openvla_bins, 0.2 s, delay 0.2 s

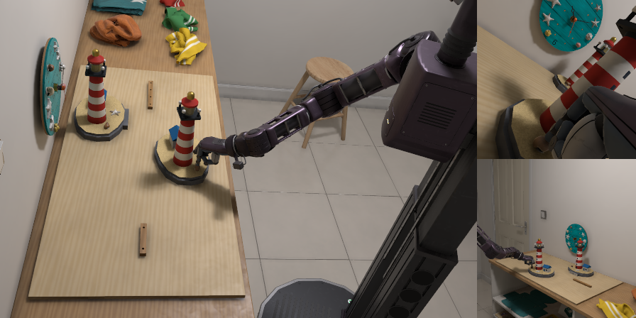R -118 12 1468, -50 62 60, -81 -58 -7, 0, tips 18 37 68, 15 40 105, 5 37 63, -9 34 56, -19 32 50. Base. Camera 1032, 17 -75 -64

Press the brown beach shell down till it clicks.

128 131 129 128 128 128 0 128 128 128 128 128 128 128 128 128 128 128 128 128 128 128 128 128 128
